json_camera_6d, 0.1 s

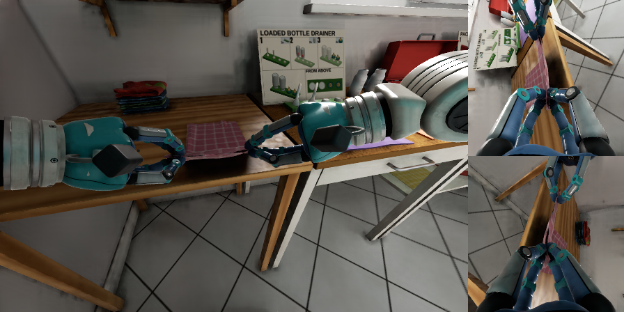R 38 -15 264, -82 20 53, 13 -85 52, 2, tips 0 -8 125, 8 0 127, 0 7 127, -8 0 126. L -93 -2 251, 58 1 82, 54 75 -39, 5, tips 0 10 121, 7 0 120, 0 -8 121, -8 0 121. Base. Head -11 37. Camera 997, 0 -80 -60
{"right": {"position": [0.038, -0.015, 0.264], "rotation": [-0.556, -0.491, -0.671, 0.126, -0.848, 0.515], "gripper": 0.002, "thumb": [0.000, -0.008, 0.125], "index": [0.008, 0.000, 0.127], "middle": [0.000, 0.007, 0.127], "ring": [-0.008, 0.000, 0.126]}, "left": {"position": [-0.093, -0.002, 0.251], "rotation": [0.614, -0.664, -0.428, 0.540, 0.748, -0.386], "gripper": 0.005, "thumb": [0.000, 0.010, 0.121], "index": [0.007, 0.000, 0.120], "middle": [0.000, -0.008, 0.121], "ring": [-0.008, 0.000, 0.121]}, "base": [0.000, 0.000, 0.000], "head": [-0.200, 0.649]}

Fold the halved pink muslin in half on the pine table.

{"right": {"position": [0.039, -0.029, 0.254], "rotation": [-0.509, -0.612, -0.606, 0.204, -0.769, 0.605], "gripper": 0.000, "thumb": [0.000, 0.009, 0.114], "index": [-0.020, 0.000, 0.109], "middle": [0.000, -0.020, 0.108], "ring": [0.018, 0.000, 0.107]}, "left": {"position": [-0.094, -0.015, 0.240], "rotation": [0.516, -0.758, -0.399, 0.608, 0.653, -0.452], "gripper": 0.000, "thumb": [0.000, 0.001, 0.116], "index": [-0.006, 0.000, 0.113], "middle": [0.000, 0.006, 0.112], "ring": [0.006, 0.000, 0.113]}, "base": [0.000, 0.000, 0.000], "head": [-0.200, 0.649]}
